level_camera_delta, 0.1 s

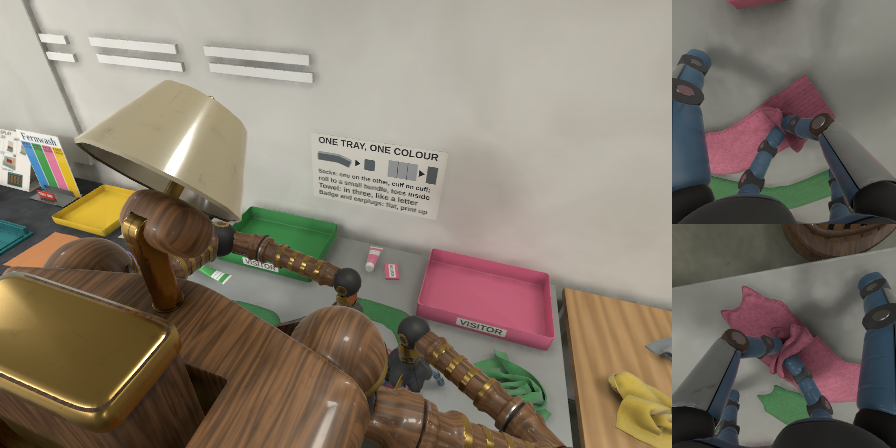R 192 1087 629, 0 100 0, -27 0 96, 10, tips 0 -17 175, 123 0 174, 0 13 174, -123 0 174. L 28 1083 801, 0 100 0, -97 0 23, 1, tips 0 10 178, 122 0 174, 0 -11 178, -122 0 174. Base. Camera 1908, 0 60 80, 100 1 0

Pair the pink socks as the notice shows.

R501500497500500500550t500475503i518500488m500529505r480500487 L498500500500500500543t500522501i518500489m500475501r480500487 B500500500
